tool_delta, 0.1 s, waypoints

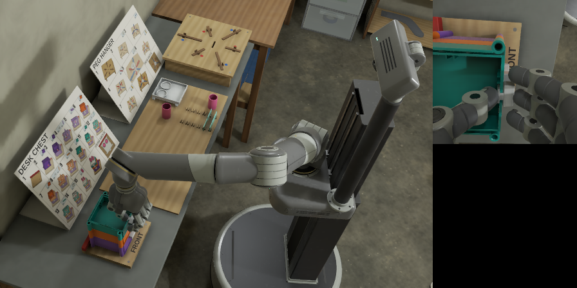R -141 1436 855, 3 100 -1, 96 -3 -29, 16, tips 0 -20 176, 30 13 177, 0 20 179, -30 14 177. Base. Camera 1608, 7 77 63, 100 -9 0

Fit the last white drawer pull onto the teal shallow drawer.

R500500500501499500498t500500500i500501500m500500500r500499500 B500500500
